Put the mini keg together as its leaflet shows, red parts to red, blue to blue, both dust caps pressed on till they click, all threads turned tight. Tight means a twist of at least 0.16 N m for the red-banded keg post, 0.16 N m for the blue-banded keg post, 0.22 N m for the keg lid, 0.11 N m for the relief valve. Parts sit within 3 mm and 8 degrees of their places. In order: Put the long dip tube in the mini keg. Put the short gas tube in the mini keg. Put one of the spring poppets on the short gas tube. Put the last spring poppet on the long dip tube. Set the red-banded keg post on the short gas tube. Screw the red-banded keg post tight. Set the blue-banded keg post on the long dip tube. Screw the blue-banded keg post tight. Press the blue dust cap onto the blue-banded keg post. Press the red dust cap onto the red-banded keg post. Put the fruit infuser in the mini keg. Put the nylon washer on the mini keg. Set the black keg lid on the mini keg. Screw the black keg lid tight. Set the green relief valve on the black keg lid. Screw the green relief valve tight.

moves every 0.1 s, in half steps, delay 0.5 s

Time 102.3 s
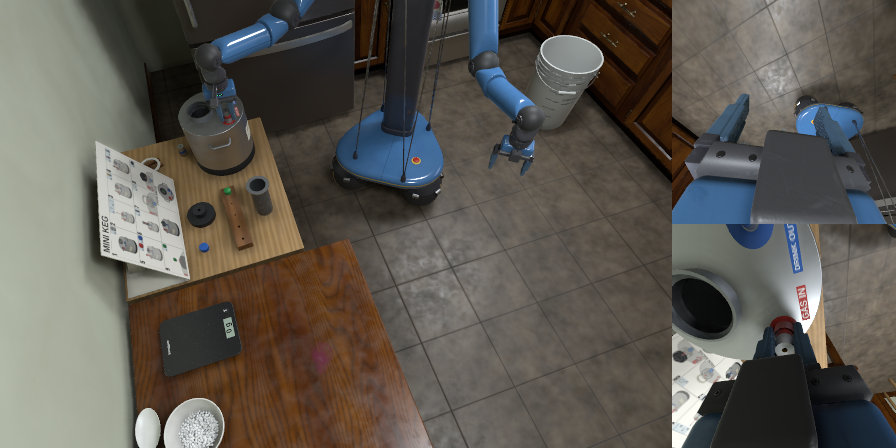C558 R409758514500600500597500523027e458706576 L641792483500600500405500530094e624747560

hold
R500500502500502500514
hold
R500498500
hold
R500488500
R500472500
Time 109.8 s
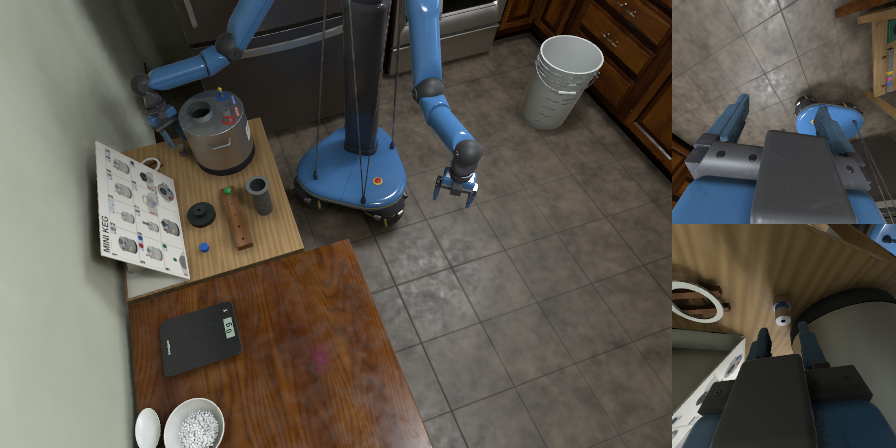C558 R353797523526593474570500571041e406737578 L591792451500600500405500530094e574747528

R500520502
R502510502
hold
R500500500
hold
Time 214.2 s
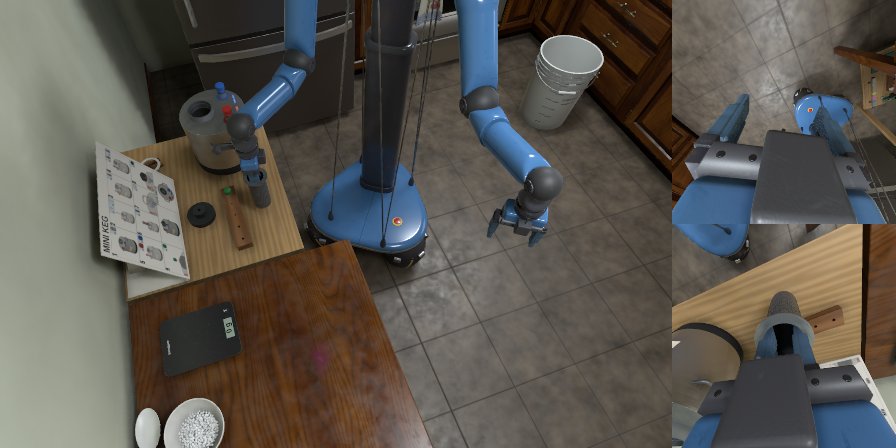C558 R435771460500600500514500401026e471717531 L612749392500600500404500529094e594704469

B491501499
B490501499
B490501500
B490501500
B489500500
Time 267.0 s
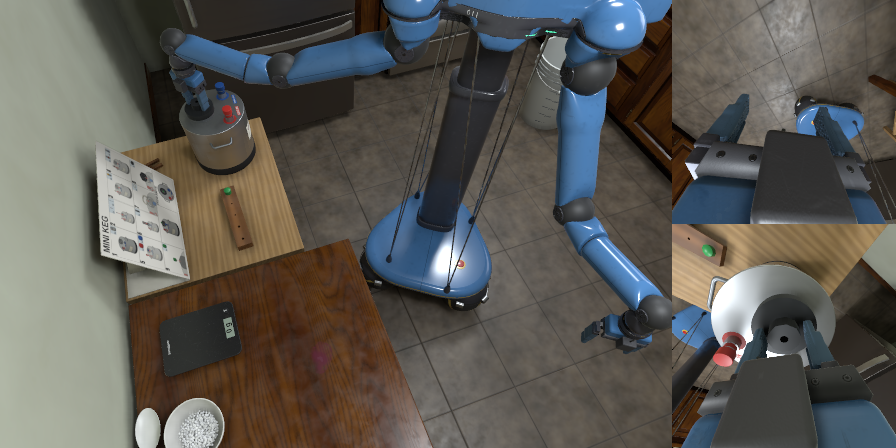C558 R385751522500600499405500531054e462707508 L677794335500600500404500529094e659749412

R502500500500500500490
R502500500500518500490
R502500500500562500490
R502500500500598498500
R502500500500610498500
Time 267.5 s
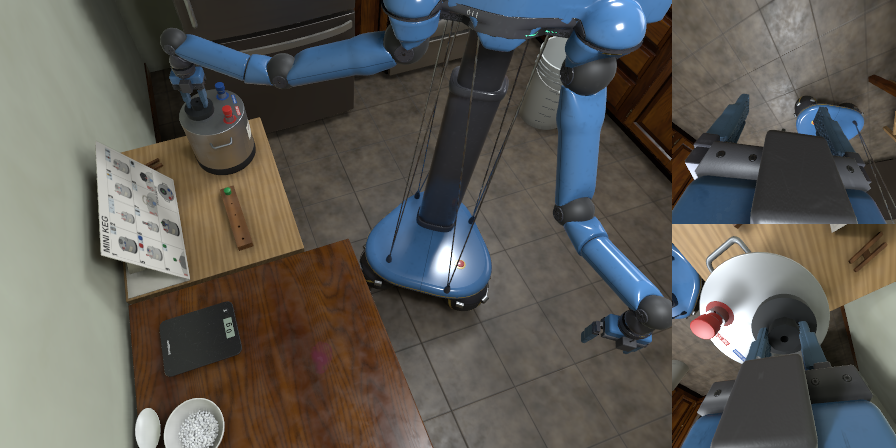C558 R384750522500600499400500498042e462707508 L677794335500600500404500529094e659749412

R502500500500612498500
R500500500500612498500
R500500500498612498500
R500500500498612500500
R500500500498612500500
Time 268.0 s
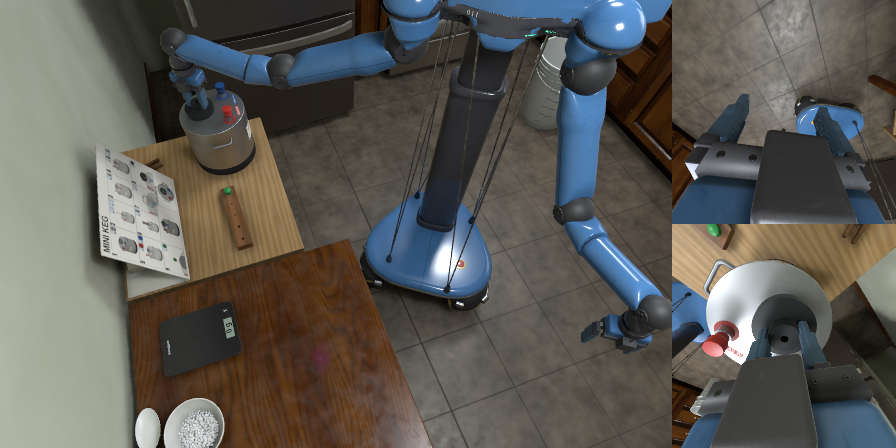C558 R384750522499600500413500548042e462707508 L677794335500600500404500529094e659749412

R500500502498612500500
R500500502498612500500
R500500502498612500500
R500500502498612500500
R500500502498612500500
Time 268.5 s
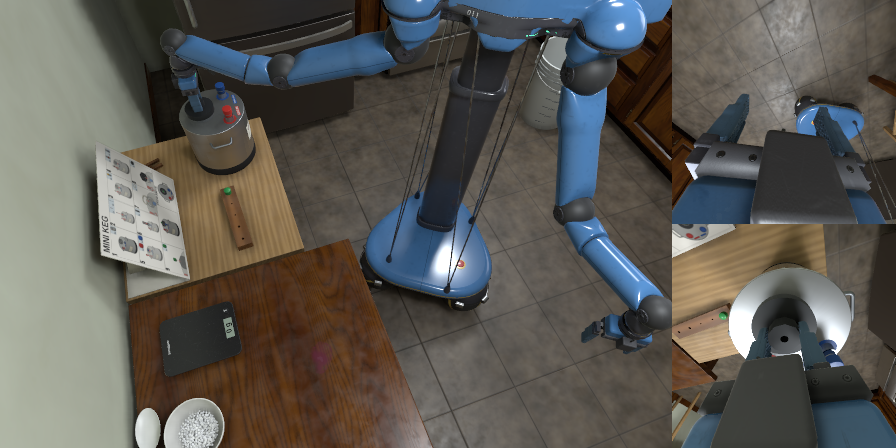C558 R385751522499600500501500600042e462707507 L677794335500600500404500529094e659749412

R502500502498612500500
R502500502498612502500
R502500502500612502500
R502500502500612502500
R502500502500612500500
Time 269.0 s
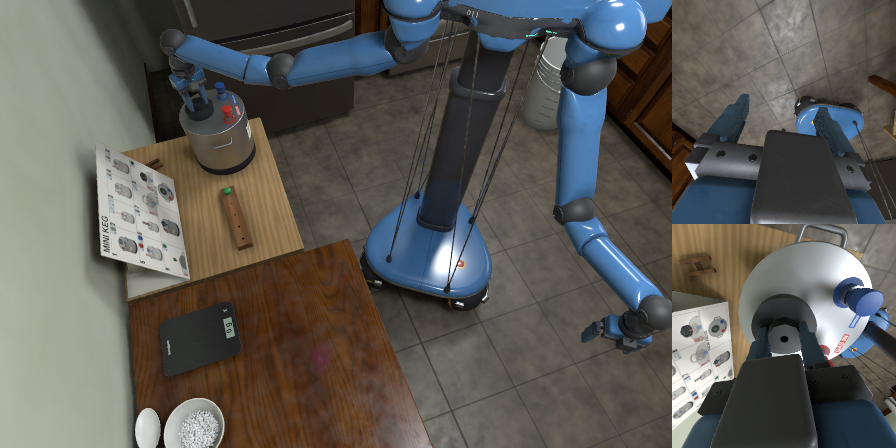C558 R384751522500600500588500547042e462706507 L677794335500600500404500529094e659749412

R502500502500612500500
R502500502500612500500
R502500502500612500500
R502500502500594500500
R502500502500550500500
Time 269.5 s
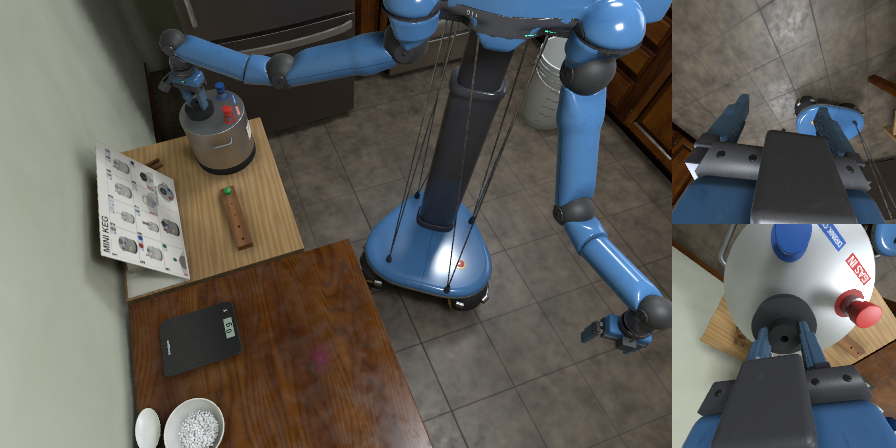C558 R384751522500600500584500445042e462706507 L677794335500600500404500529094e659749412

hold
hold
R502500502500500500512
hold
hold
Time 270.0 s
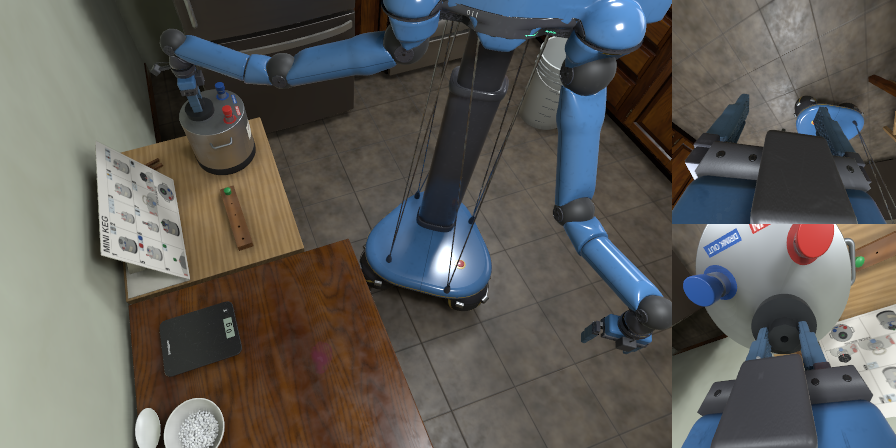C558 R384751522500600500504500400042e462706508 L677794335500600500404500529094e659749412

hold
hold
hold
R500500500500496500500
R500500498500462500500
R500498498500416500500
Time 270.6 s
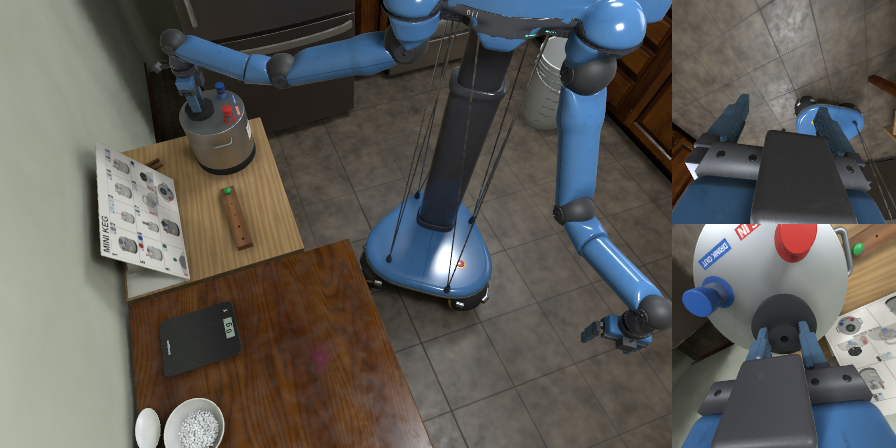C558 R384751522500600500502500400053e462706508 L677794335500600500404500529094e659749412

R500498500500394500500
R500500500500388502500
R500500500500388502500
R502500500500388500500
R500498502500388500500
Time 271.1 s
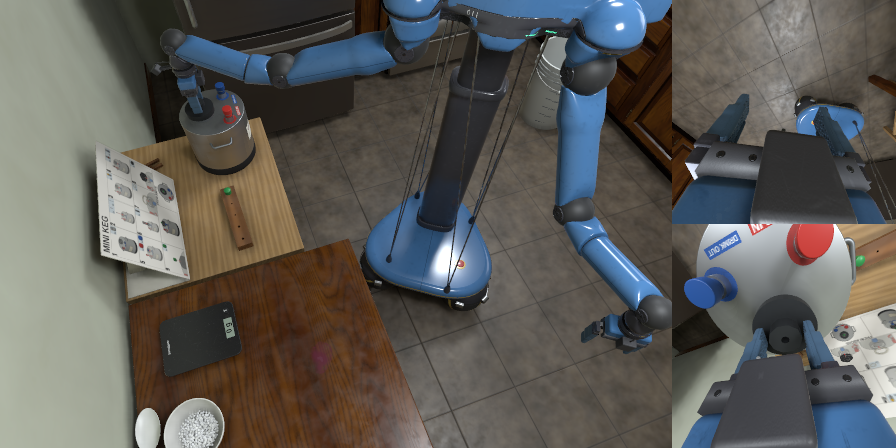C558 R385751522500600500533500406054e462707508 L677794335500600500404500529094e659749412

R500500500500388500500
R500500500500388500500
R500500500500388500500
R500498500500390500500
R500498500500390500500
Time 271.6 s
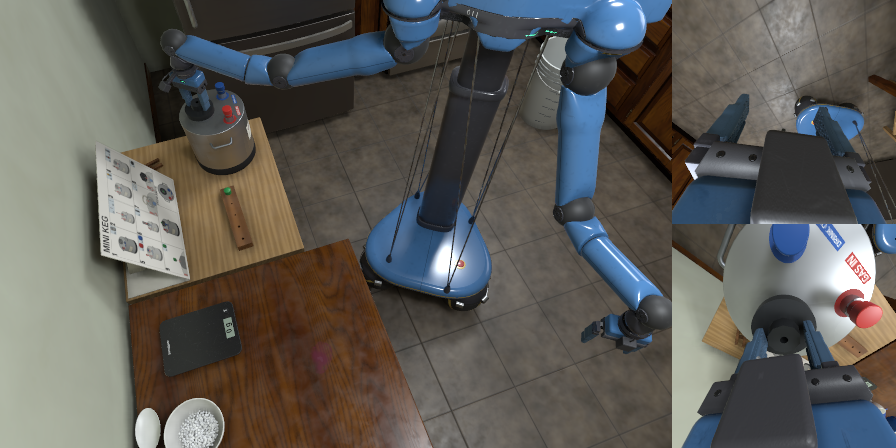C558 R385751522500600500599500484054e462707508 L677794335500600500404500529094e659749412

R500498500500388500500
R502500500500388500500
R502500500500388500500
R500500500500388500500
R500498502500388500500
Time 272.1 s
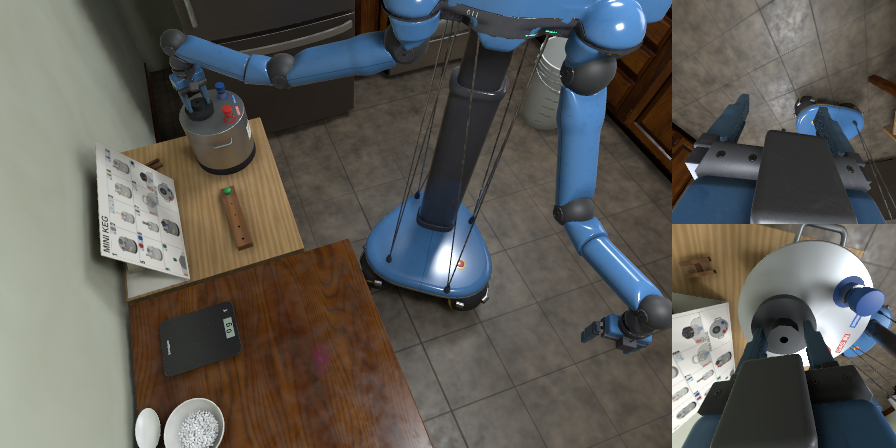C558 R384751522500600500562500578054e462707508 L677794335500600500404500529094e659749412

R500500500500388500500
R500500500500388500500
R500500500500388502500
R500498500500388502500
R502500500500392500460
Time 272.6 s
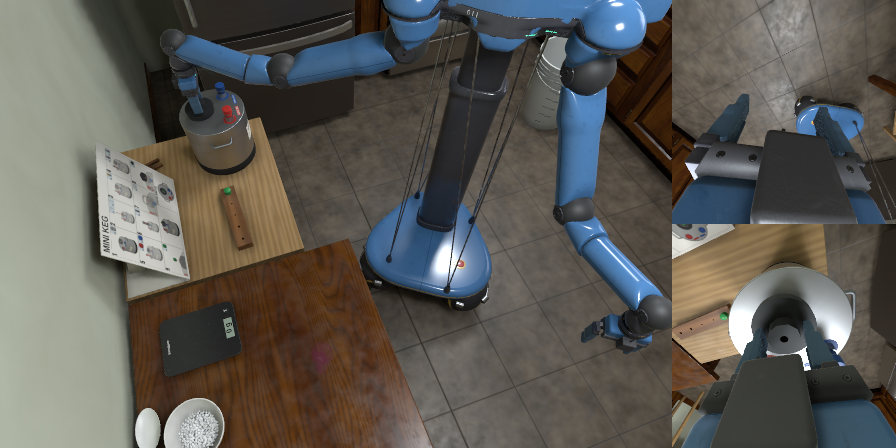C558 R385751522500600500461500592054e462707508 L677794335500600500404500529094e659749412

R500500500500426500460
R500500500500472500460
hold
R500498500500500500460
R502498500500500500490
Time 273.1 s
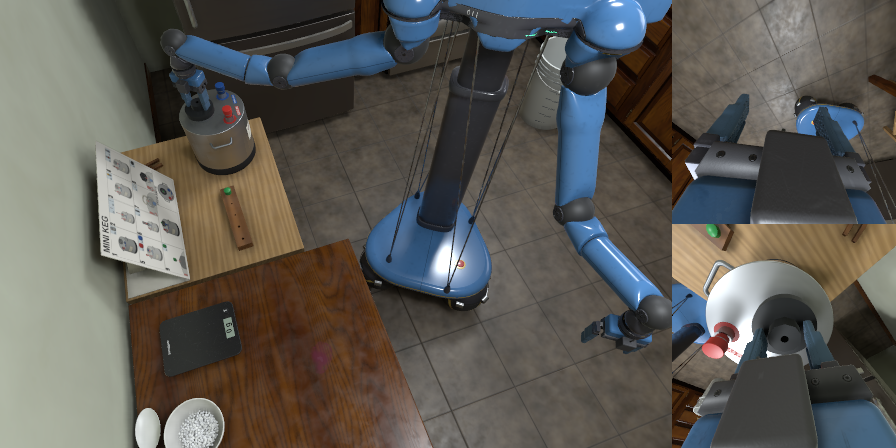C558 R385751522500600500401500510054e462707508 L677794335500600500404500529094e659749412

R502498500500504500490
R502498500500538500490
R502498500500584500500
R502500500500608500500
R502500500500610500500
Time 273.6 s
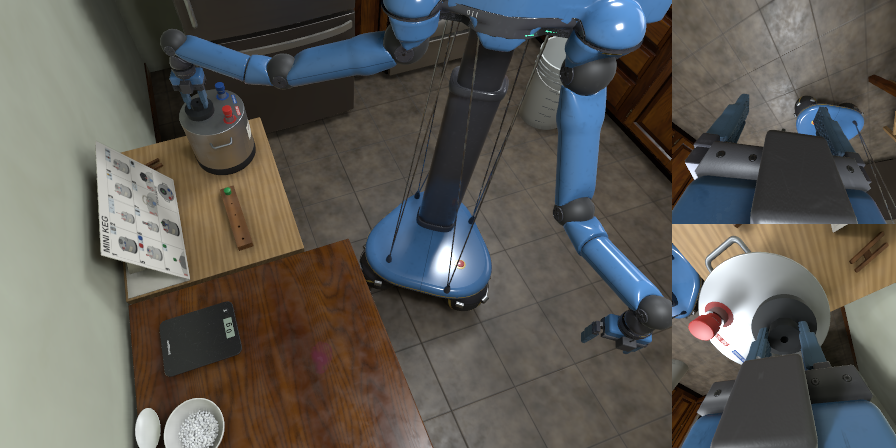C558 R384751522500600500400500498042e462707508 L677794335500600500404500529094e659749412

R502500500500612498500
R502500500500612498500
R502500500500612500500
R502500500498612500500
R502500502498612500500
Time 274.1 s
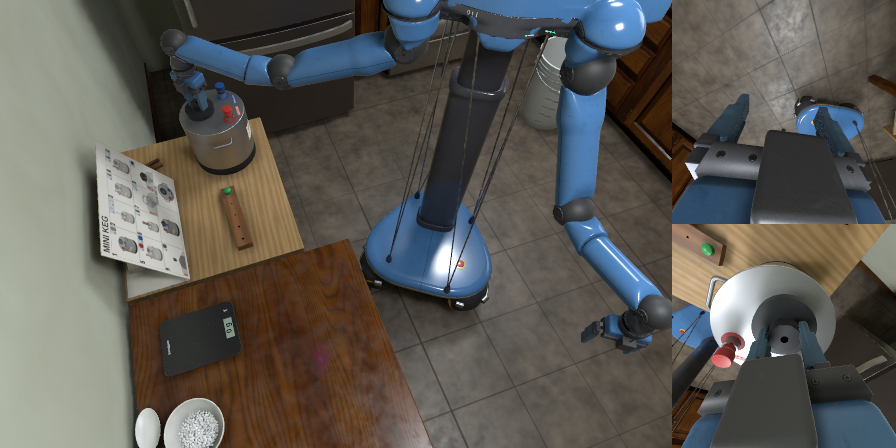C558 R384751522499600500425500566042e462707507 L677794335500600500404500529094e659749412

R502500502498612500500
R500500500498612500500
R500500500498612500500
R502500502498612500500
R502500502498612500500
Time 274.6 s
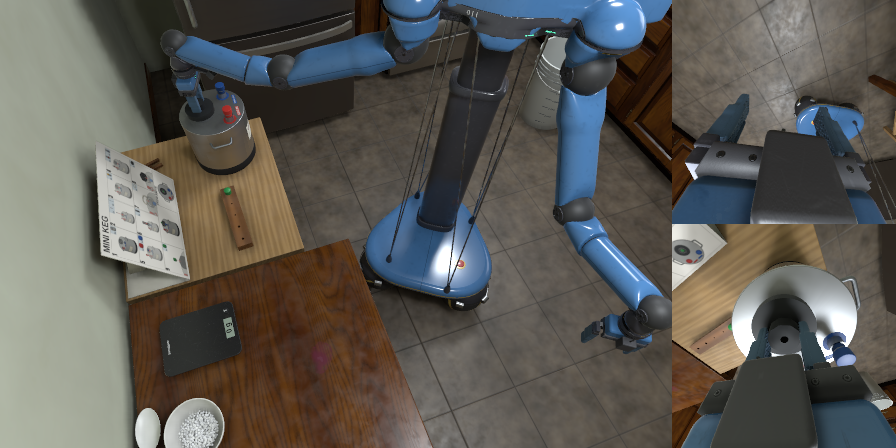C558 R384751522499600500522500598042e462707507 L677794335500600500404500529094e659749412

R502498502498612500500
R502498502498612500500
R502498502498612500500
R502498502500612500500
R502498502500612500500
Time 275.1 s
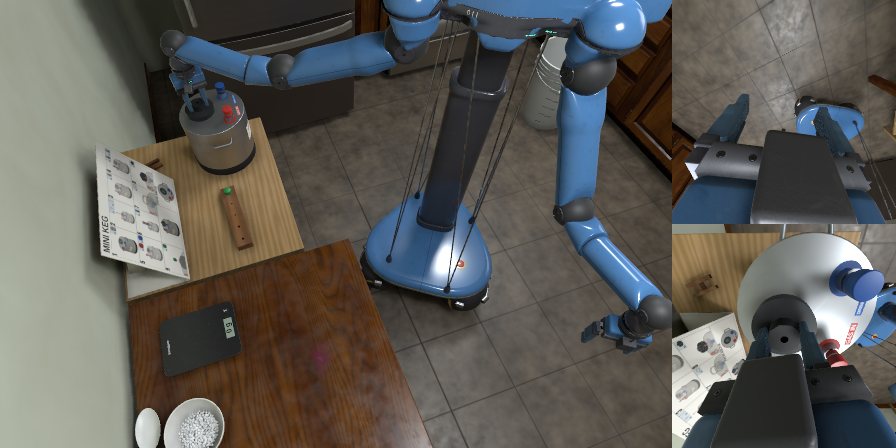C558 R384751522500600500596500528042e462707507 L677794335500600500404500529094e659749412

R502498502500612500500
R502498502500612500500
R502498502500608500500
R502498502500574500500
R502498502500530500500
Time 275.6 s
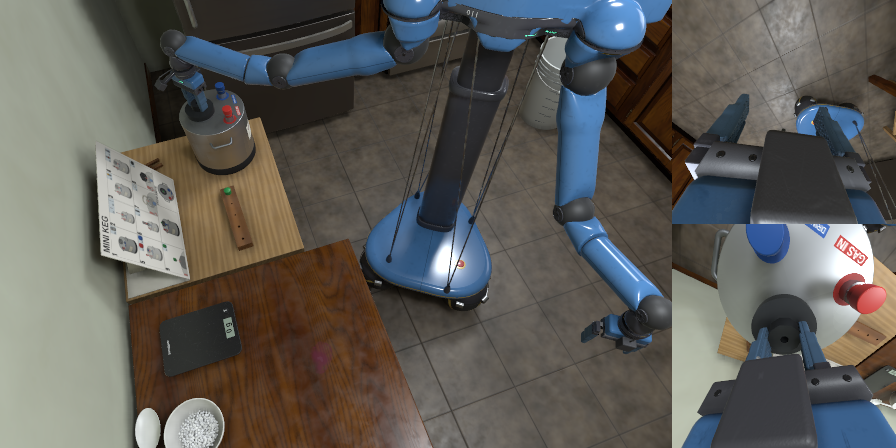C558 R384752522500600500570500429042e462707508 L677794335500600500404500529094e659749412

hold
hold
R502498502500498500512
hold
hold
